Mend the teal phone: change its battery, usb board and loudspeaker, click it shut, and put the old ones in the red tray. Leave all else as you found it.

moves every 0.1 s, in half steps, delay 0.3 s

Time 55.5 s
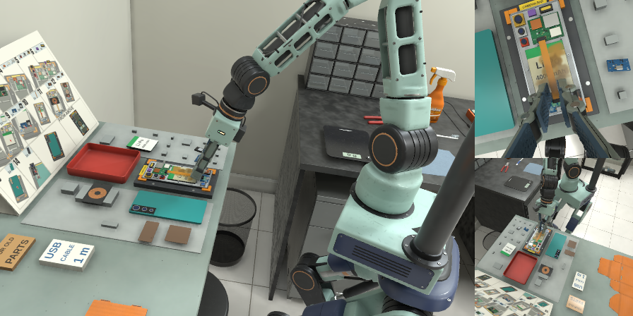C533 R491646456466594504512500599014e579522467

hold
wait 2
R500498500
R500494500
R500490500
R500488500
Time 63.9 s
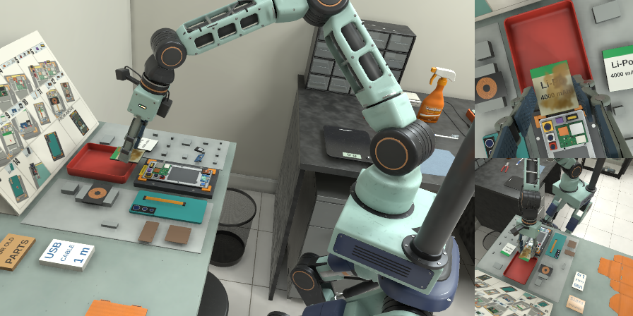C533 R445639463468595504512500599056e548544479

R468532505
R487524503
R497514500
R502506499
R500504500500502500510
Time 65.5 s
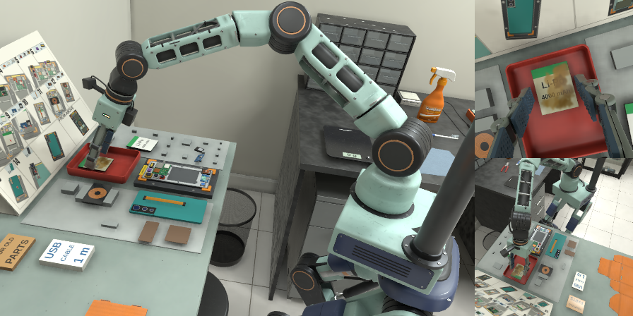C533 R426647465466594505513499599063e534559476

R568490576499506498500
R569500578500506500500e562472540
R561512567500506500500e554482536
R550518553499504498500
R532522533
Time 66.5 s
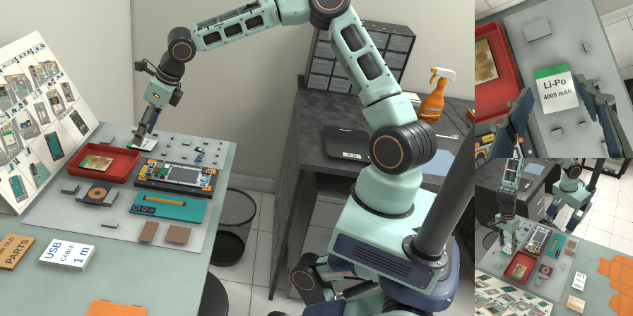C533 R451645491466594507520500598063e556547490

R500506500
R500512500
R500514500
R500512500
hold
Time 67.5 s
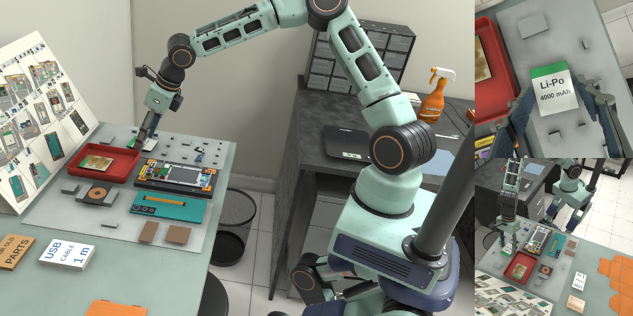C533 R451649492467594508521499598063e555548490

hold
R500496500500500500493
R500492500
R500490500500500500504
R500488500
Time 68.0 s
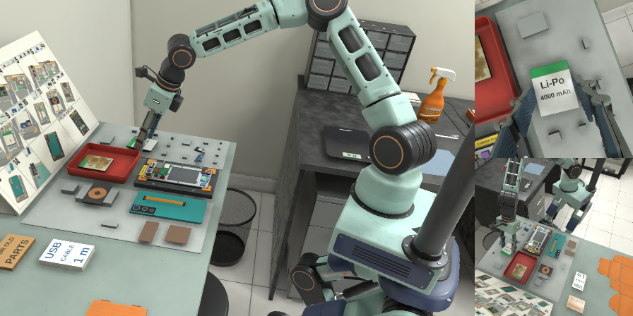C533 R451648491467594508521499598057e555548490

R500484500
R500482500
R500488500
hold
hold
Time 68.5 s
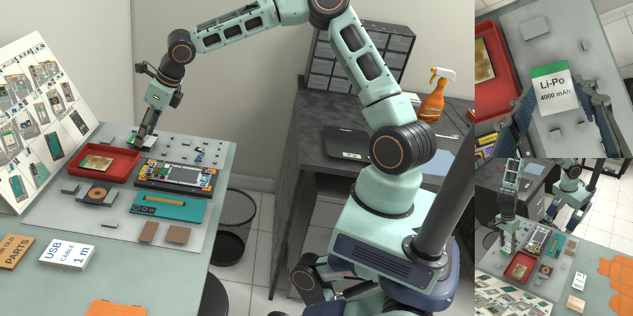C533 R451645491467594508521499598057e556546489

R506492495
R514482486500498500500
R529478469
R545480454500498500500
R557484440500496500500e542456479
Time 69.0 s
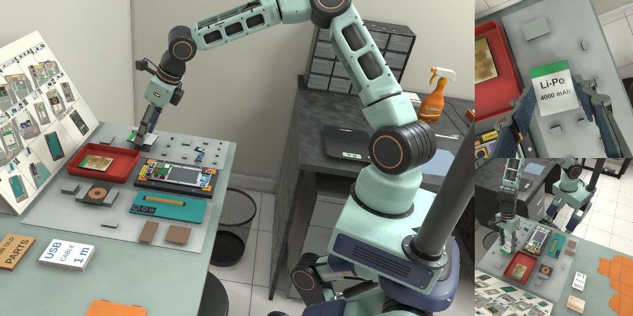C533 R451643491467594507520499598057e556546489

R564490433499494498500
R566498432499494498500
R568500431
R564504433499496498500
R561510439499494498500
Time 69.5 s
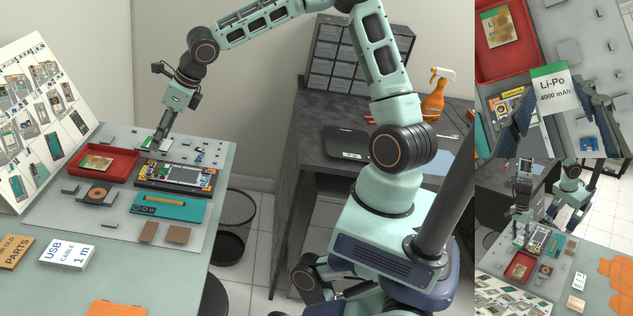C533 R467639474466594506516500599057e568532481

R551516449
R539518459e513488477
R526518472500498497500e504496489
R513516487e498500497
R505510493e496500501
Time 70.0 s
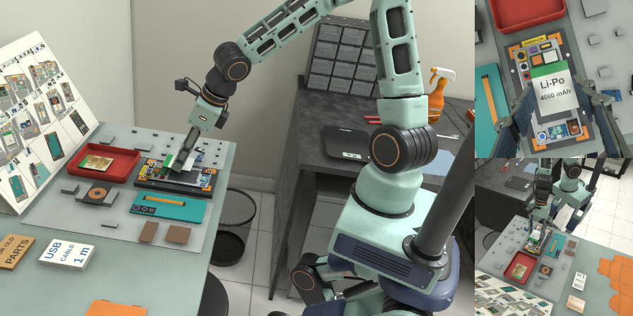C533 R481641460465594505514500599057e575525471

hold
R500500500
hold
hold
R498504501500500497500
R497508500502500493500
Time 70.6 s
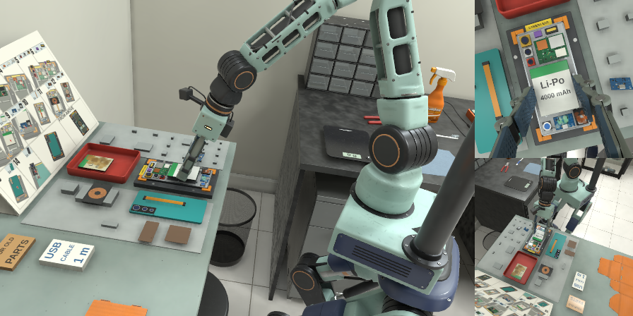C533 R484644457466594505513499599057e575524470

R497510500
R500508500502500496500
hold
R499500498
R498500497
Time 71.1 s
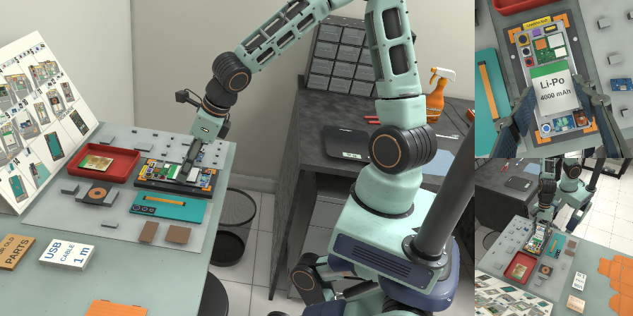C533 R483646457470595506513498599057e572525471

hold
R498500497498500501500
R499502498497500502500
R500502500
R500500500498500501510
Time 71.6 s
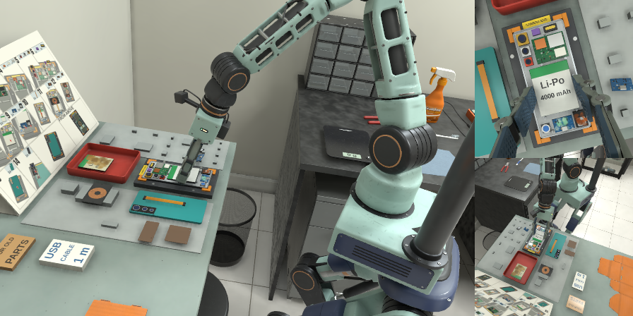C533 R483646457470595506512498599057e572526471

R500500500500500500504
hold
hold
hold
hold
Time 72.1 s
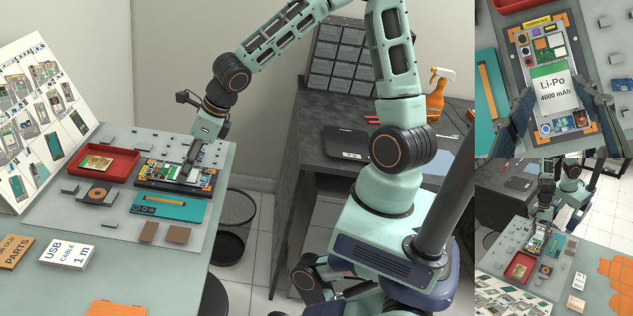C533 R483646457469595505512499599061e572526471

R500492500
R503484500500500500460
R517480499498500501460
R536484497500500503460
R549492497500500503462
R555500495500498503500
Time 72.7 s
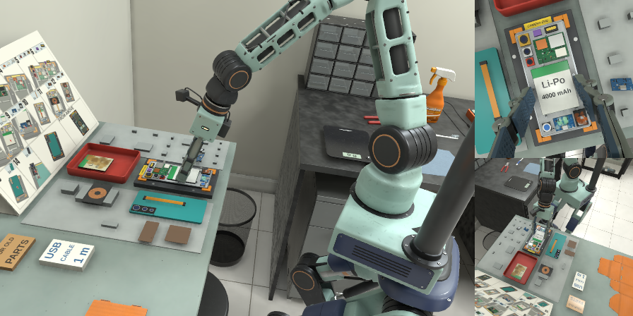C533 R484644457469595505512499599056e575524470

R543506496500498503500
R526510497
hold
R502502499
hold
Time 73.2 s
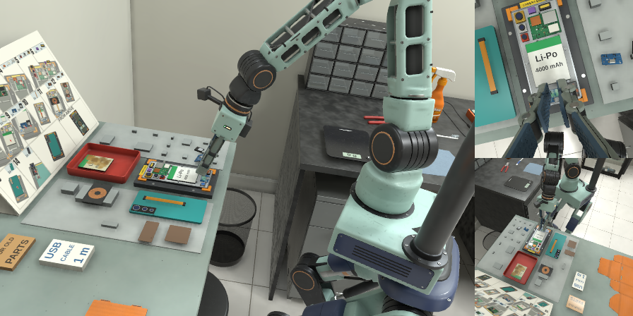C533 R496643456466594504511500599013e585519463

R500500500
R500502500
R500506500
R500512500
R500512500
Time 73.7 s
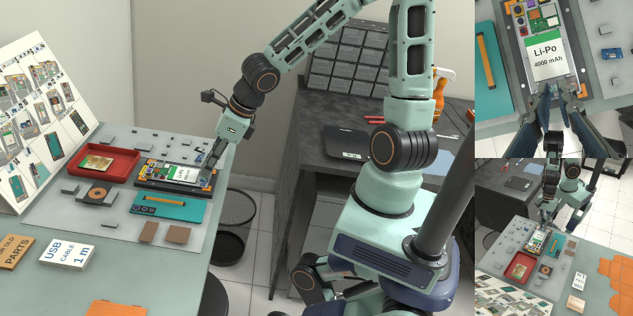C533 R496643455466594504511500599013e585519463

R500510500498500501500
R500506500
R500506500
hold
hold
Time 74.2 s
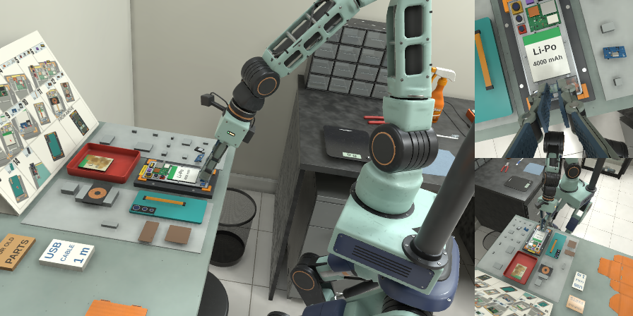C533 R496646455466594503511501599013e583520464

R501504502502500499494
hold
hold
hold
hold
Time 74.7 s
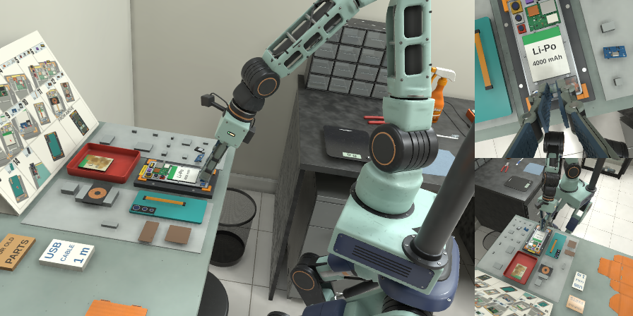C533 R496646455466594504511500599008e583520464

R500502500500502500497
R500500500
R500496500500500500500
R500492500
R500488500
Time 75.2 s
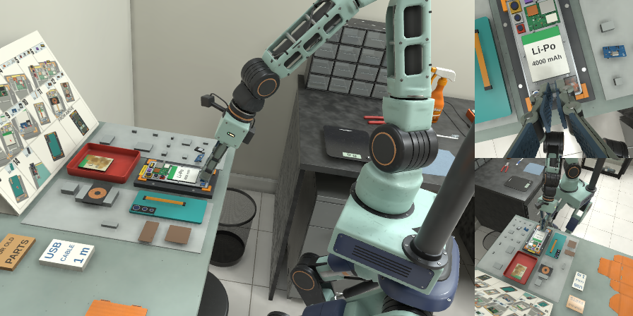C533 R496646455466594504512500599008e583520463

R499486498e511500504
R499484498
R498486501
hold
hold
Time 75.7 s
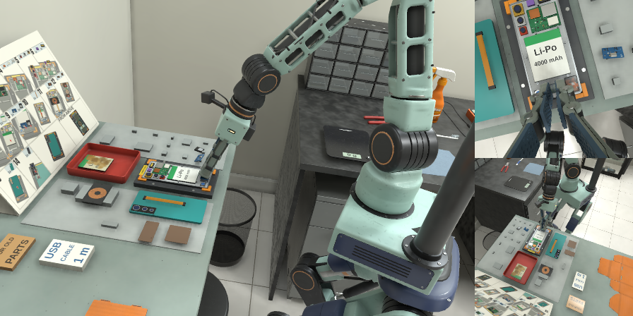C533 R496643455466594504512500599008e585519463

hold
R490490500
R476482502
R448480503
R423484503
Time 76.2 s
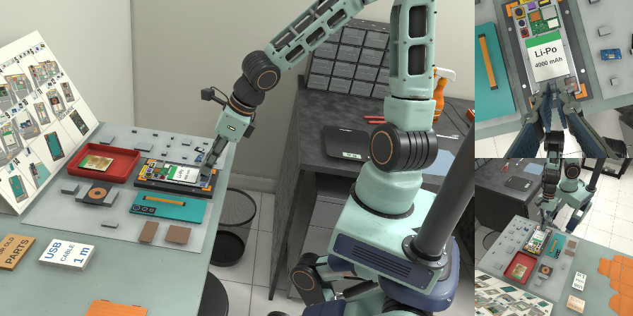C533 R495641455466594504512500599008e586519464

R406490501
R400494503
R396500504e419546534
R393506504500502503500e417552528
R397512503e420554518
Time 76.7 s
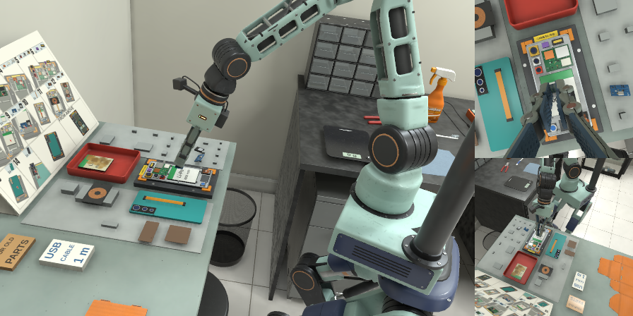C533 R475638456467594504512500599008e571526472

R397516503
R406524504
R420532502
R447534501
R471532502
